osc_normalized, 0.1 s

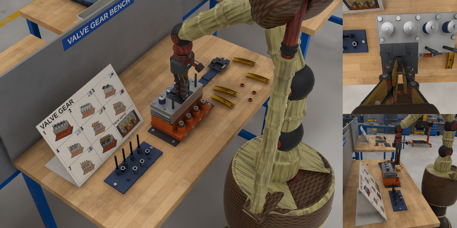R 484 20 230, 0 0 -100, 16 -99 0, 7. Base. Camera -424 941 1451, 50 -47 -72, -70 -71 -2

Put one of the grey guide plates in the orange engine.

[0.001, 0.001, -0.017, 0.000, 0.000, 0.000, 1.00, 0.000, 0.000, 0.000]
